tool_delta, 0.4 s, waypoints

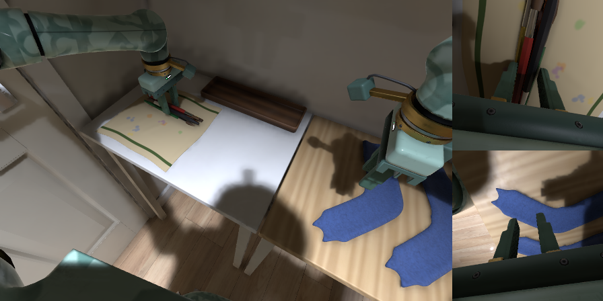R 244 315 179, 1 100 -1, 50 0 87, 26. L -164 429 474, 1 100 0, -53 1 -85, 30. Base. Head 19 54. Camera 1257, 0 81 59, 100 0 0

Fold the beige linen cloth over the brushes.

R500500500 L505501493500500499500 B500500500
